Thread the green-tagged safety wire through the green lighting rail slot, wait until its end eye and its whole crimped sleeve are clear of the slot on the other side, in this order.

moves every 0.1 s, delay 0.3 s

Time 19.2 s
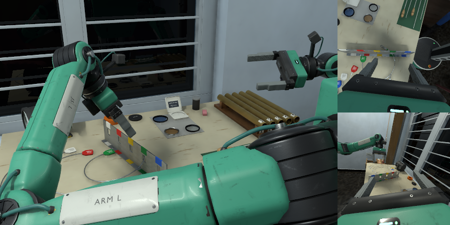C523 R559562468400508499496460591110e666632450 L473590439543587525548501412090e446586343

hold
hold
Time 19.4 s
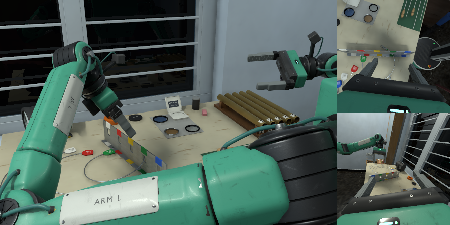C523 R559562468400508499496460591110e666632450 L473590439543587525548501412090e446586343

hold
hold
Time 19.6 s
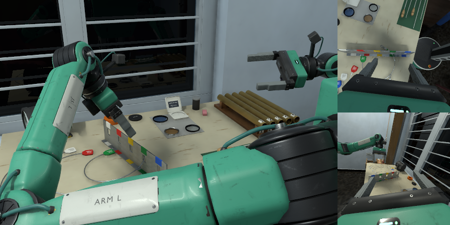C523 R559562468400508499496460591110e666632450 L473590439543587525548501412090e446586343

hold
hold
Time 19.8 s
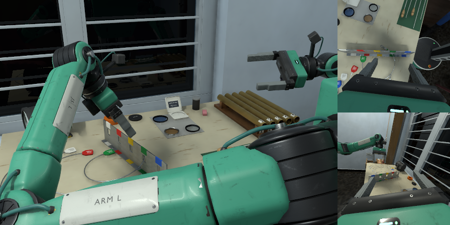C523 R559562468400508499496460591110e666632450 L473590439543587525548501412090e446586343

hold
